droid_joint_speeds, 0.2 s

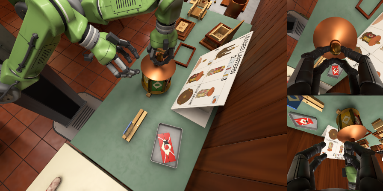R joints -47 2 61 68 133 112 67, 513 199 313, 56 32 -77, -50 87 0, 47, tips 18 -32 147, 18 32 146, -18 31 147, -18 -31 147. L joints 14 13 81 16 125 142 -36, 571 319 250, 0 0 -100, 84 54 0, 21, tips 19 19 146, 18 -18 146, -18 -6 145, -18 4 145. Torso joints 764. Base. Camera 692 -45 703, -21 37 -91, 88 47 -1

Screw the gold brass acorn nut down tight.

[0.00, 0.01, 0.00, -0.01, 0.00, 0.00, 0.00, 0.63, 0.000, 0.000, 0.000, 0.000, 0.000, 0.000, 0.000, 0.000, 0.000, 0.000, 0.000, 0.000, -0.02, -0.25, 0.21, 0.09, -0.07, 0.06, -2.27, 0.95, 0.000, 0.000, 0.000, 0.000, 0.000, 0.000, 0.000, 0.000, 0.000, 0.000, 0.000, 0.000, -0.002, 0.000, 0.000, 0.00]
